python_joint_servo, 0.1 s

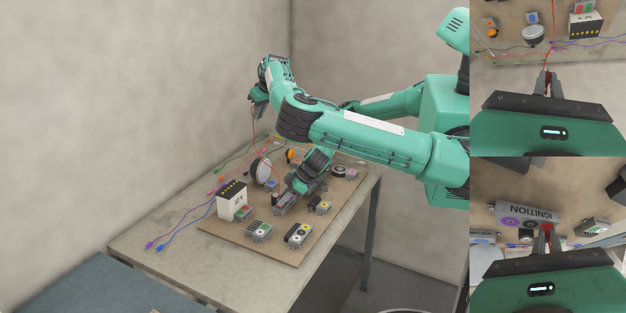R joints 61 34 -88 113 -153 70 -111, 580 -59 905, 58 19 -79, -30 95 0, 11. L joints 106 7 -91 78 89 -73 39, 671 -119 1218, 36 -24 -90, 57 82 1, 11. Torso joints 711. Base. Camera 317 1155 1740, 30 -84 -46, -95 -30 -6
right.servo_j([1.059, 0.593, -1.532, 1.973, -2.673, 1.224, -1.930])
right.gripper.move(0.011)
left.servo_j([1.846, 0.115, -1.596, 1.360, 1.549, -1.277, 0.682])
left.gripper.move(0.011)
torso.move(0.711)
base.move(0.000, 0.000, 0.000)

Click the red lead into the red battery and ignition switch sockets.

right.servo_j([1.060, 0.594, -1.531, 1.975, -2.670, 1.224, -1.931])
right.gripper.move(0.022)
left.servo_j([1.845, 0.115, -1.596, 1.361, 1.549, -1.276, 0.683])
left.gripper.move(0.000)
